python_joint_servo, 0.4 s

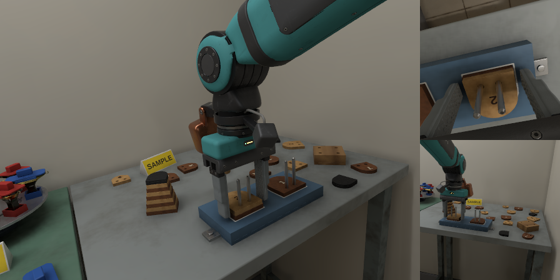R joints -32 -9 121 0 67 6, 469 257 42, 0 0 -100, -44 90 0, 71. Camera 93 328 263, 96 -7 -28, -10 -99 -11
arm.servo_j([-0.562, -0.149, 2.112, -0.001, 1.175, 0.112])
arm.gripper.move(0.071)

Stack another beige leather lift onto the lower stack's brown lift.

arm.servo_j([-0.556, -0.163, 2.063, -0.001, 1.240, 0.102])
